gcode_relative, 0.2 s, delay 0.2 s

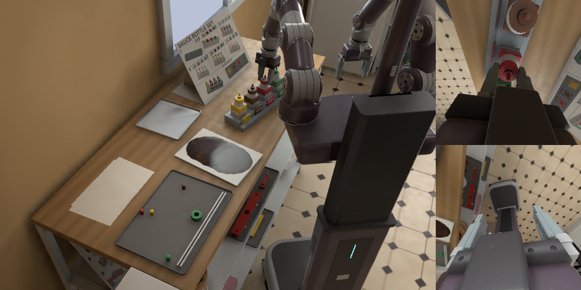R 335 -101 262, 0 0 -100, 0 -100 0, 94. L 526 185 132, -4 4 -100, 71 70 1, 37. Base. Camera -969 576 1165, 73 -9 -68, -12 -99 0

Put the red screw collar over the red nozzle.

T2 G91 G1 X-1.7 Y-0.7 Z-0.1 A0.0 B0.2 C-23.8 S26.9
